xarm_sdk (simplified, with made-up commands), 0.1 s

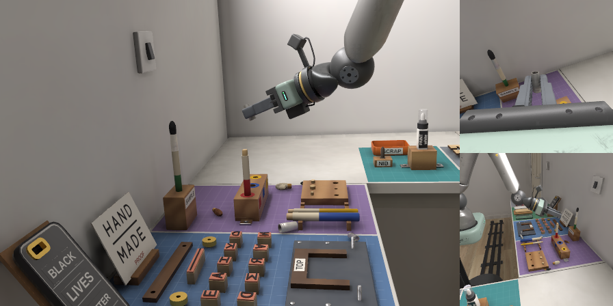R 586 -222 216, 88 -29 -38, -32 -95 0, 13. Base. Camera 442 718 374, 20 -95 -25, -98 -19 -7
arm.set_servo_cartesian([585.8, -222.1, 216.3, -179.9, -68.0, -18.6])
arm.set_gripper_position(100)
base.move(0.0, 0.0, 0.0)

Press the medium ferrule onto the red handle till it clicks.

arm.set_servo_cartesian([590.3, -207.6, 216.7, -179.2, -76.1, -6.3])
arm.set_gripper_position(4)
base.move(0.0, -0.1, 0.0)
